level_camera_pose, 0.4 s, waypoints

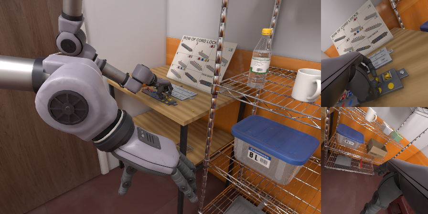R -13 303 277, 0 100 0, 98 0 17, 96, tips 15 -12 123, 26 105 124, 5 106 125, -16 106 122, -40 102 103. L 25 454 1004, 18 97 16, -64 24 -73, 0, tips 15 -35 108, 22 -56 109, 5 -44 67, -12 -41 59, -27 -39 54. Base. Camera 1273, 0 45 89, 100 1 0
R497576319500600500598500517096t500500500i500500500m500500500r500500500l500500500 L506613501518597516436524427000t500500500i500500500m500500500r500500500l500500500 B500500500

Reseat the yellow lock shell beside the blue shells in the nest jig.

R497576319500600501598500517096 L506614501525594521438532429000t501496499i500502499
